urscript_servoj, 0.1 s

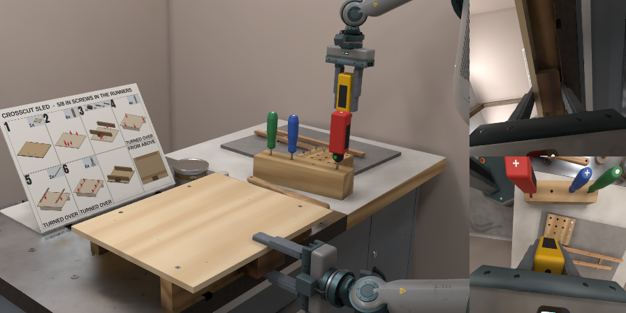R joints 51 105 -77 111 -89 63 -54, 318 -660 202, 1 2 -100, 86 -50 0, 42. L joints -23 -8 -12 98 -70 25 145, 464 -29 42, 85 -53 0, 0 0 -100, 60. Torso joints 911. Base. Camera 310 1064 624, 18 -93 -32, -98 -19 1
servoj([0.8917, 1.8375, -1.3441, 1.9294, -1.5447, 1.0934, -0.9424]) # right
rq_move(172) # right
servoj([-0.4078, -0.1309, -0.2080, 1.7058, -1.2153, 0.4326, 2.5383]) # left
rq_move(136) # left
set_torso([0.911])
set_base([0.000, 0.000, 0.0000])

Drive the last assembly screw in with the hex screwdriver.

servoj([0.8924, 1.8387, -1.3425, 1.9305, -1.5439, 1.0952, -0.9423]) # right
rq_move(192) # right
servoj([-0.4063, -0.1281, -0.2093, 1.7063, -1.2161, 0.4323, 2.5409]) # left
rq_move(215) # left
